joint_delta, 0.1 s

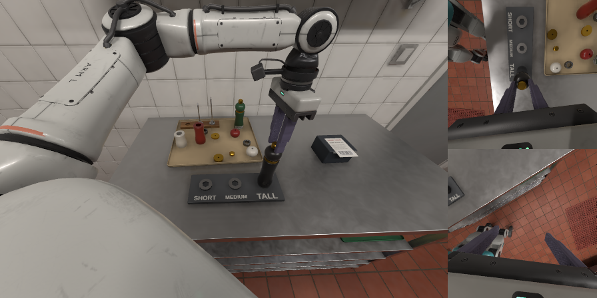R joints -21 126 41 98 -55 98 -150, 396 -351 325, 0 0 -100, 0 -100 0, 128. L joints 113 26 -101 86 110 -91 14, 493 119 216, 0 0 -100, 69 72 0, 34. Torso joints 389. Base. Head 36 43. Camera 137 49 504, 59 43 -68, 59 -81 0

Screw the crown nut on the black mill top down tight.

R499499499501499499500500 L513497480499514511755500 B500500500
